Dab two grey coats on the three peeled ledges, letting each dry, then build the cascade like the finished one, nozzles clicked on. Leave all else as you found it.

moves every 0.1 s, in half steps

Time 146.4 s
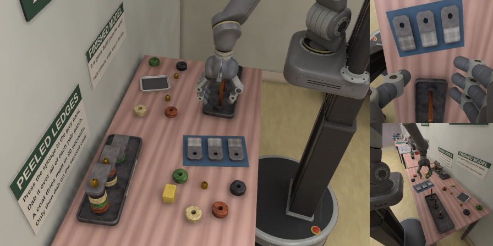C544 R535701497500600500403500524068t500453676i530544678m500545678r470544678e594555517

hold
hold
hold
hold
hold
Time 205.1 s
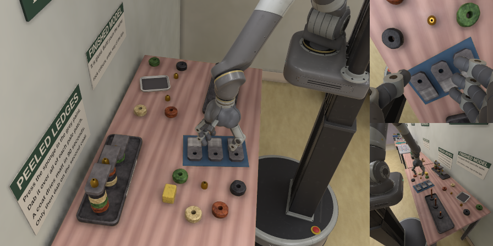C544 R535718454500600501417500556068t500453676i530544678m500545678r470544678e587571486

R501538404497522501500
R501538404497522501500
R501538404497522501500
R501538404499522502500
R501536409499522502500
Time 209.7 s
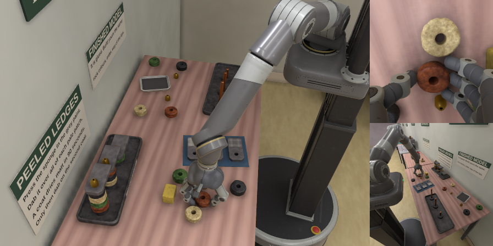C544 R521748420500600500409500542049t500466675i530529677m500539679r470529677e573608465

R501472507t500509499i500498500m500486498r500497500
R503452517i500498500
R509442545m500485497
R512442573500498500500
R515450590501494498500t500510498i500498500m500484497r500498500
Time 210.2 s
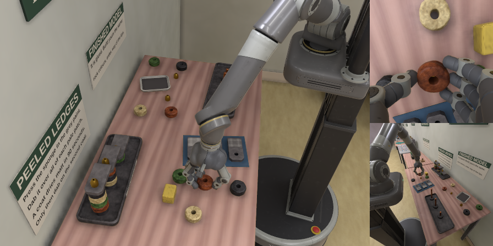C544 R523736429499600500409500542049t500466676i530527677m500538679r470527677e576594471

R516458598501494498500
R518466598501494498500
R520470599501492498500
R519470601503492499500
R516470602502494501500
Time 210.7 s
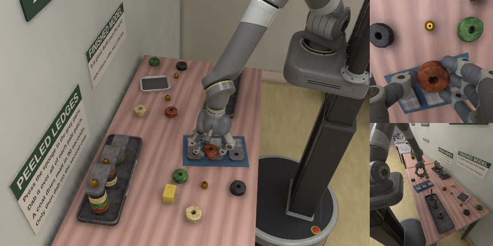C544 R528725459500600500406500535049t500466676i530525677m500538679r470525677e577577487

R517472600500494500500
R517472600501494498500
R517470600501492498500
R518470598503492499500
R520470599503494499500
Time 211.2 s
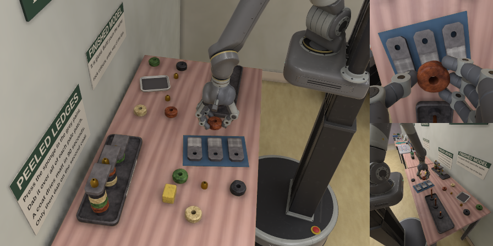C544 R534718487500600500404500528049t500466676i530525677m500538679r470525677e581565505

R519472601501494498500
R517472600501494498500
R517472600501494498500
R517470600501494498500
R517470600503492499500
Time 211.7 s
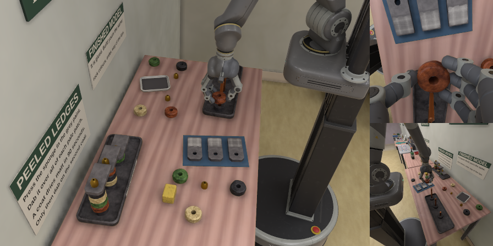C544 R539710514500600500402500522049t500466676i530525677m500538679r470525677e588556522

R518474598502492501500
R519478597500494500500
R516482593501496498500
R513490585
R510506556503498499500
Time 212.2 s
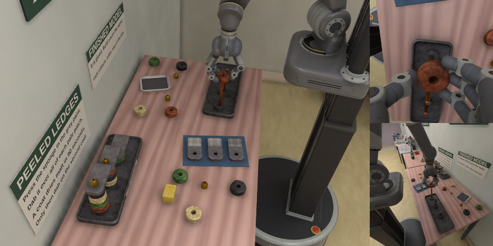C544 R544705537500600499402500518049t500466676i530525677m500538679r470525677e596552534

R504518527
R500516509
hold
hold
hold
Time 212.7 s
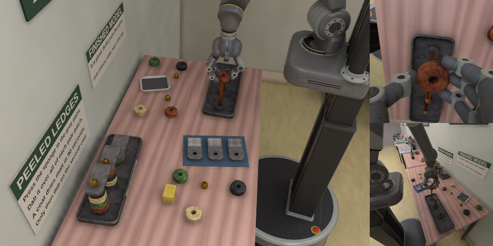C544 R544708541500600500401500517049t500466676i530525677m500538679r470525677e593553535

R500500500
R502504501
R502506501
R502508501
R500508500
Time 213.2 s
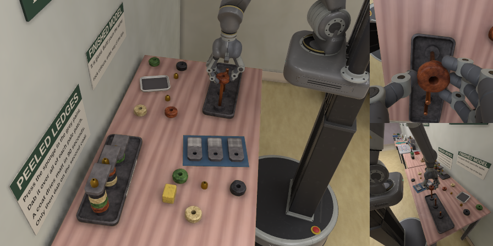C544 R545709541500600500401500517049t500466676i530525677m500538679r470525677e592553535

R500508500
R500508500
R500508500
R500506500
hold
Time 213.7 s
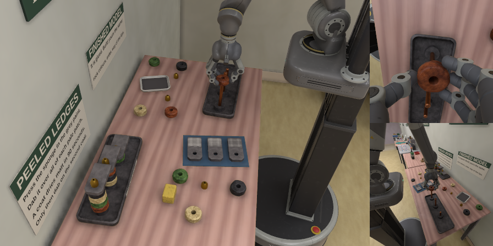C544 R544711541500600500401500517049t500466676i530525677m500538679r470525677e589554535

hold
hold
R500520500
R500540500
R500554500
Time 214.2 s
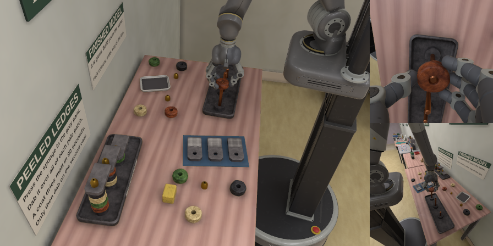C544 R545717541500600500401500517049t500466676i530525677m500538679r470525677e585557535

R500558500
R500558500
R500558500
R500560500
R500558500499500502500
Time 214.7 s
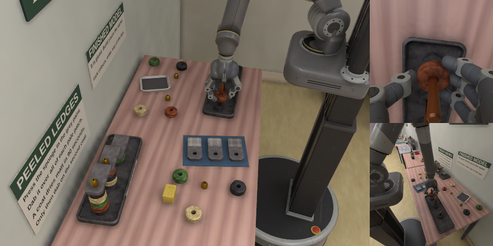C544 R545734541501600500401501517049t500466676i530525677m500538679r470525677e568568537

R500546500
R501534503
R502522501
R500516500
R500508500
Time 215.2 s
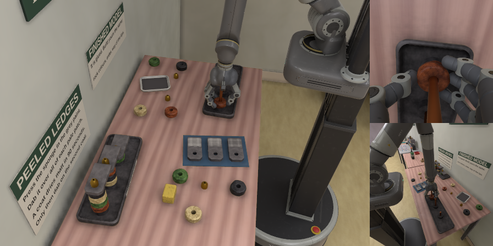C544 R545742541500600500401500517049t500466676i530525677m500538679r470525677e560575539

hold
hold
Rt500507499m500488498
R500500500t500502500m500496500
Rt500499500i500501500m500501500r500501500
R500498500t500498500i500503500m500502500r500503500
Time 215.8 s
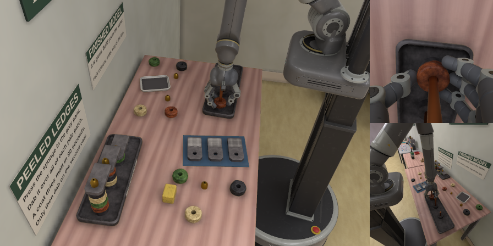C544 R545742541500600500402500517052t500465676i530525677m500540679r470525677e560575539

Rt500497500i500504500m500503500r500504500
R500496500t500496500i500505500m500504500r500505500
R500486500t500489500i500516501m500510500r500516501
R501478498t500491500i500515501m500507499r500515501
R495478488m500502499r500512501
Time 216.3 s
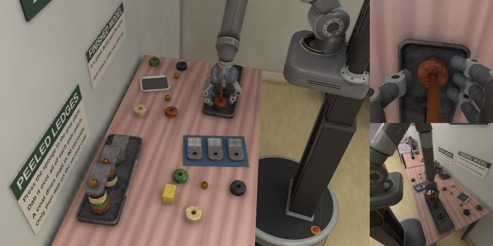C544 R545738541500600500402500517069t500455676i530541678m500548679r470541678e563573539

R488482471i500505500m500497499
R474484440
R463488414
R455492402
R456496400
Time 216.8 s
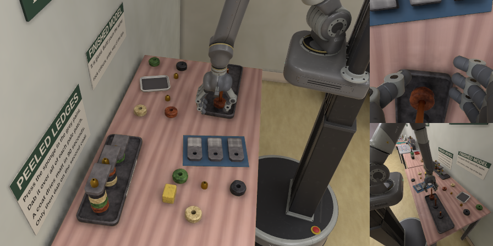C544 R535735520500600500402500517068t500454676i530544678m500545678r470544678e565571524

R458498401e507516419
R458500401
R456500400
R456500400
R456500400
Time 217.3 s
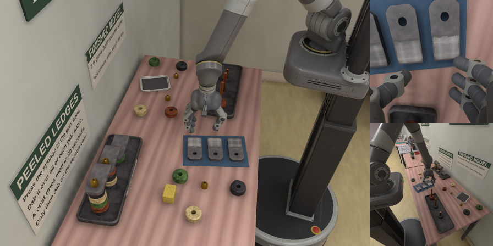C544 R523735493500600500402500517068t500454676i530544678m500545678r470544678e567577503

R456500400
R455500402
R457500402
R458500401
R457500402
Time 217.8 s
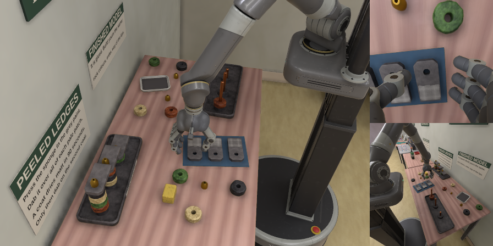C544 R510735465500600501402500517068t500454676i530544678m500545678r470544678e567587488

R458500405
R460500410
R468502426
R478502446
R489500472
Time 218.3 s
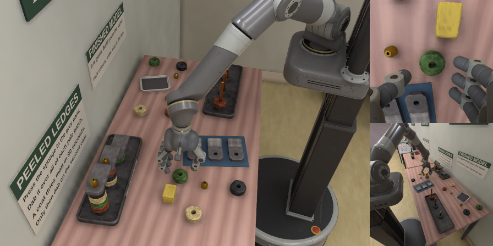C544 R501735446500600501402500517068t500454676i530544678m500545678r470544678e566598478

R496500494
R499500502
hold
R500502500
R500520500
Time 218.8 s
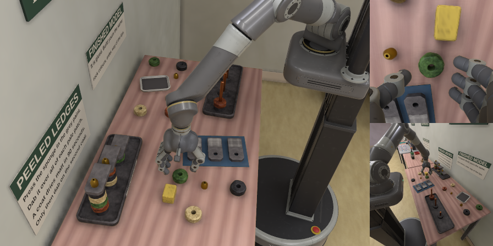C544 R501736445500600500401500517068t500454676i530544678m500545678r470544678e566599478

R500538500
R500546500
R500544500
R502534501
R501522503
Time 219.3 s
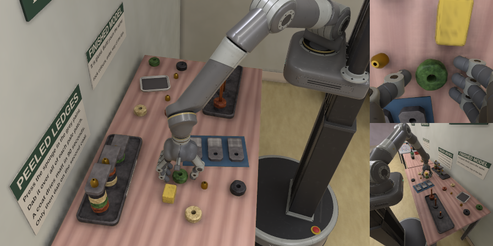C544 R501747445500600500401500517068t500454676i530544678m500545678r470544678e563606476

R499510502
R500502500
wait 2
Rt500505500i500496500m500496500r500496500
Rt500512500i500488500m500488500r500488500
Rt500512500i500488500m500488500r500488500
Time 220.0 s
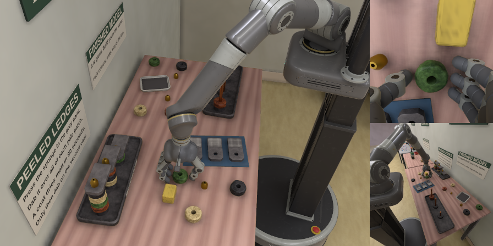C544 R501748445500600500401500517060t500458676i530540678m500541678r470540678e562607476

Rt500512500i500488500m500488500r500488500
Rt500502499i500501500m500499500r500500499
Rt500506498i500501499m500497499r500501499
Rt500510497i500500499m500494498r500500499
Rt500510497i500497499m500493498r500497499
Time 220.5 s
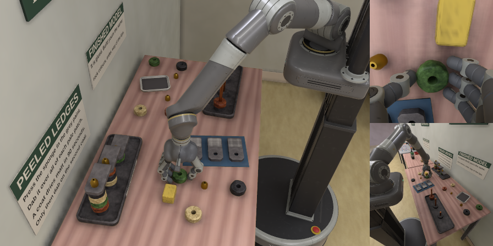C544 R501748445500600500401500517051t500464676i530533677m500538678r470533677e562607476

Rt500511497i500495499m500489498r500495499
Rm500487498
R501492503
R504474511r500498500
R510454525i500499500
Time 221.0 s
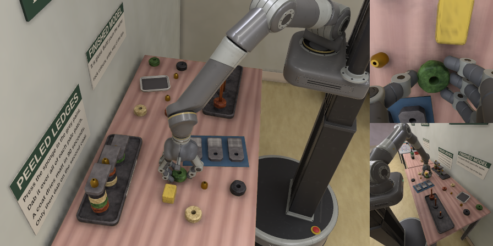C544 R501746446500600500401500517050t500466675i530528677m500539679r470528677e563605477

R523446552500498500500m500486497
R535448578500494500500
R539454591501490498500
R540456594501488498500
R541460592501488498500
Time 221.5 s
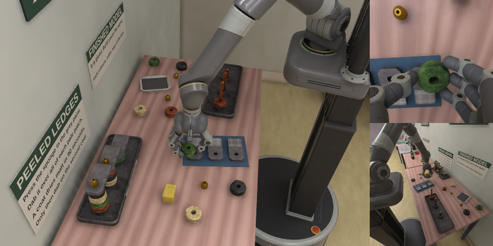C544 R510732466499600500401499511050t500466675i530527677m500539678r470527677e567585489

R542462595501490498500
R541462597501490498500
R541462597501488498500
R540462594501488498500e529450553
R541462592501490498500e532454552
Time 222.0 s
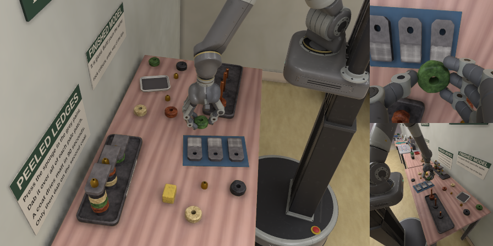C544 R522722492499600499400499500050t500466675i530527677m500539678r470527677e574569506

R541462592501490498500
R541462597501490498500
R539462596503490499500
R540462594503488499500
R541464592501488498500
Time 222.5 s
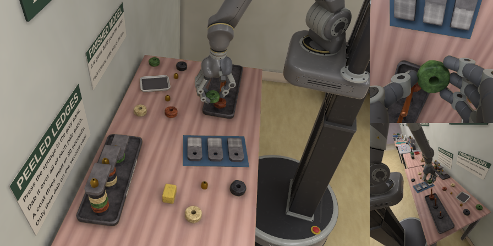C544 R534711518499600500401499489050t500466675i530527677m500539678r470527677e585557522

R540466594501490498500
R537472590501492498500
R534482580501494498500
R524502555
R512516530
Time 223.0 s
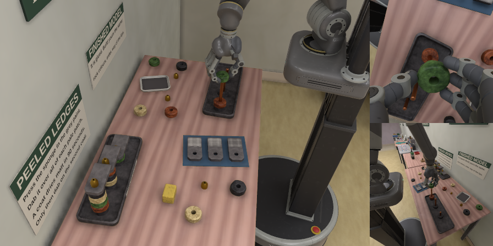C544 R544706540500600499402500482050t500466675i530527677m500539678r470527677e595552534

R504514511
hold
hold
R500500500
hold
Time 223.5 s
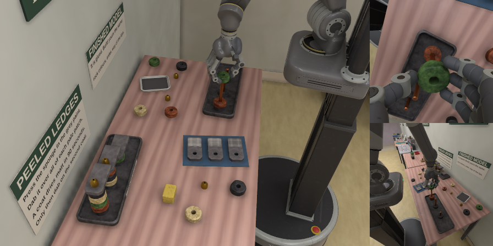C544 R545707541500600500402500483050t500466675i530527677m500539678r470527677e593553534

R500504500
R503508499
R503512499
R500516500
R500526500
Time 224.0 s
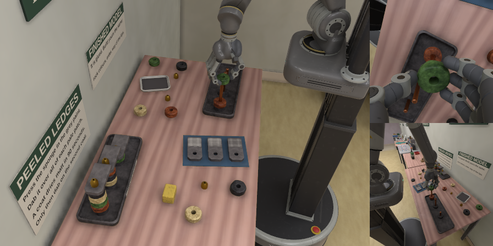C544 R545710541500600500402500483050t500466675i530527677m500539678r470527677e590554534

R500538500
R500550500
R500560500
R500564500
R500562500
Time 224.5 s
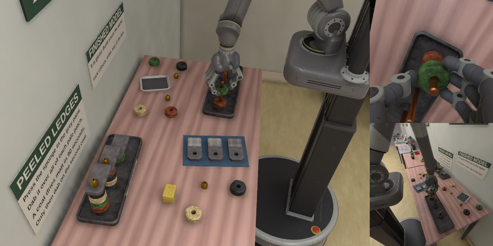C544 R545725541501600500402501483050t500466675i530527677m500539678r470527677e575562535

R500550500
R500538500
R500526500
R500518500
R500508500
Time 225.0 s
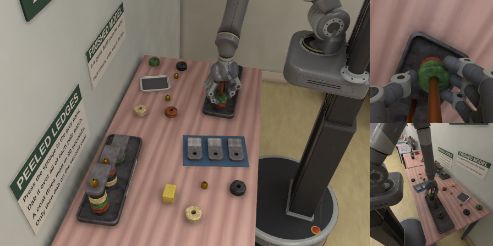C544 R545735541500600500402500483049t500466675i530527677m500539678r470527677e566570537

hold
hold
hold
Rt500504500m500492499
Rt500501500m500499500
Rt500499500i500502500m500502500r500502500
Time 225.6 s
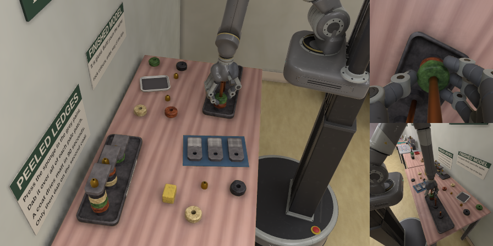C544 R545735541500600500402500483051t500465676i530527677m500539678r470527677e566570538

R500498500t500498499i500503500m500503500r500503500
Rt500496500i500505500m500503500r500505500
R500494500t500491500i500511501m500507500r500512501
R502486501t500490500i500513501m500507500r500514501
R501480498t500492500i500511501m500503500
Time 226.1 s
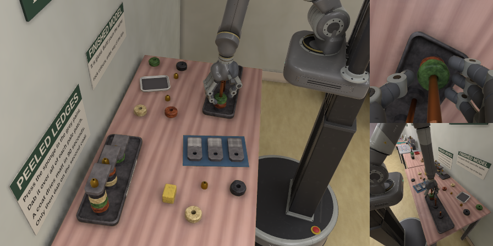C544 R545734541500600500402500483065t500458676i530538677m500547678r470538677e567568537

R497480487m500498499
R493482470r500503500
R487486437m500498500
R478490411
R476496396i500501500
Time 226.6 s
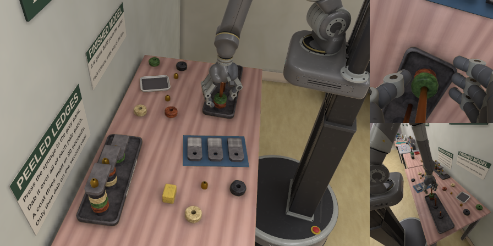C544 R541729528500600500401500483068t500454675i530544678m500545678r470544678e571566527

R477502394
R477504394
R479504395
R479506395e511520425
R476506396e512522428
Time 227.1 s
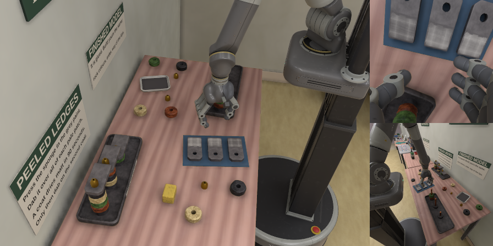C544 R535730502500600500402501483068t500454675i530544678m500545678r470544678e573570505

R476504396
R476504396
R476504396
R476506396
R478506397
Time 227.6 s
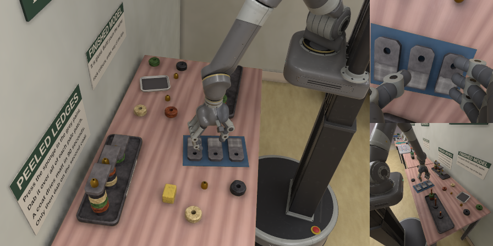C544 R527732470501600500402501483068t500454675i530544678m500545678r470544678e575578488

R478504397499500502500
R476504396
R477504394
R476506396
R476506396
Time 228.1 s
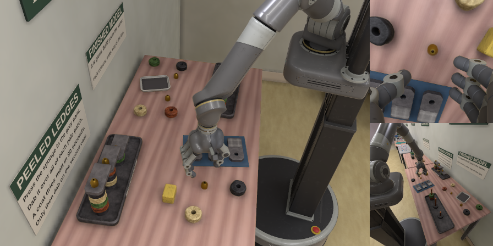C544 R521733441500600501401500483068t500454675i530544678m500545678r470544678e577590474

R478504397
R478504397
R479506400
R477506408
R482506424
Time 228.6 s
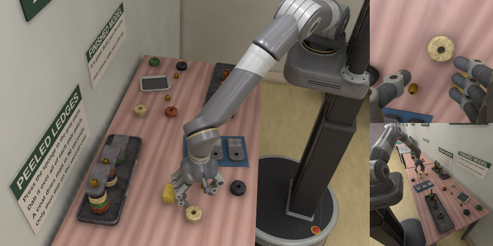C544 R514735414500600501401501483068t500454675i530544678m500545678r470544678e576607463

R488504445
R494502472
hold
hold
hold
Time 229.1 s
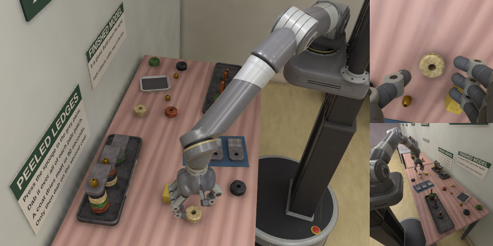C544 R512735406500600500401500483068t500454675i530544678m500545678r470544678e575614461

R498520499
R497540501
R499548502
R500542500
R502534501e501524494
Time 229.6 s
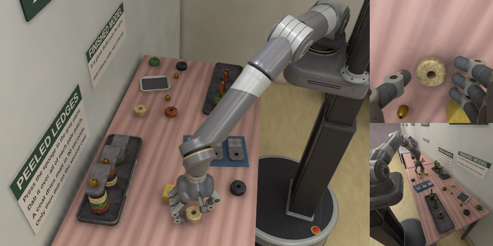C544 R512745406500600500402500483068t500454675i530544678m500545678r470544678e574620460

R500522500e503516495
R502512501
hold
hold
R500498500
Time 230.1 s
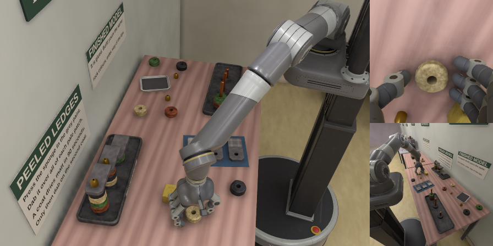C544 R512748406500600500402500483068t500454675i530544678m500545678r470544678e574622459

Rt500504500i500496500m500496500r500496500
Rt500512500i500488500m500488500r500488500
Rm500488500
Rt500512500i500488500m500488500r500489500
Rt500501500i500501500m500499500r500501500
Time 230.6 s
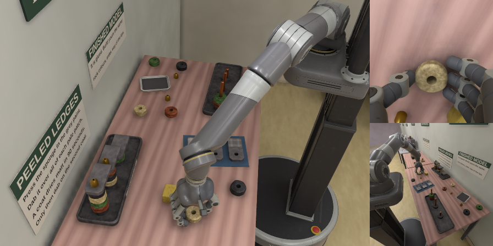C544 R512748406500600500402500483050t500463676i530531678m500536679r470532678e574622459

Rt500503499i500501500m500497499r500501500
Rt500508497i500500499m500494498r500500499
Rt500510497i500497499m500493498r500497499
Rt500511497i500495499m500491498r500495499
R500498500m500489498
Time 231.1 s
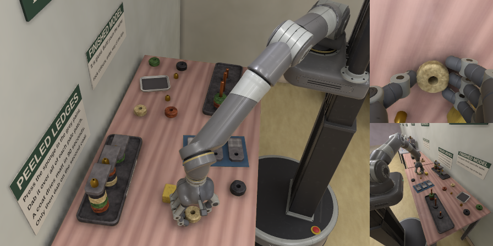C544 R512748406500600500402500483048t500466675i530530677m500538678r470530677e574622459

R501492503t500509499i500497500
R503474513i500498500m500488498r500498500
R505456525i500498500m500487498
R512450555t500509498i500498500m500486497r500498500
R519456583
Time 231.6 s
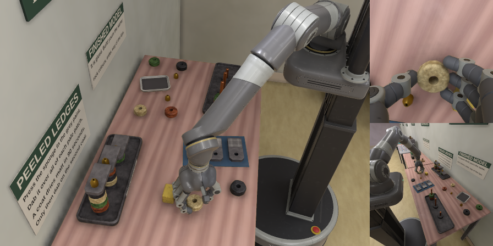C544 R514739415499600500402499483048t500467675i530527677m500538679r470527677e575611462

R520462598
R521466600
R524468599
R524470599
R523470601
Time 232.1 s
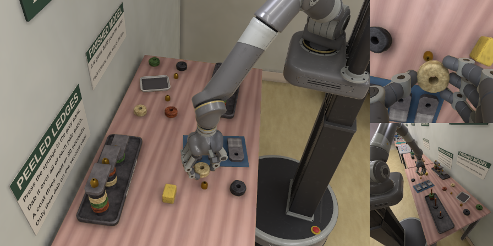C544 R521730442499600499402499483048t500467675i530526677m500538679r470527677e578589474

R522470603
R523472601e512448548
R521472600e512452548
R521470600e510452552
R521470600e511454555
